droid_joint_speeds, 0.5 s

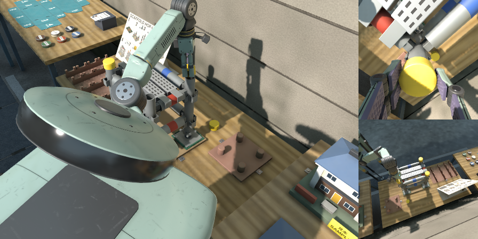R joints -52 113 74 52 75 113 56, 787 219 1093, 4 -8 -100, 90 44 0, 49. Torso joints 604. Base. Camera -76 -272 1770, 61 38 -69, 53 -85 0

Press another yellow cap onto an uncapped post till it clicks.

[0.00, -0.03, 0.03, 0.06, 0.01, -0.02, -0.04, 0.67, 0.000, 0.000, 0.000, 0.000]
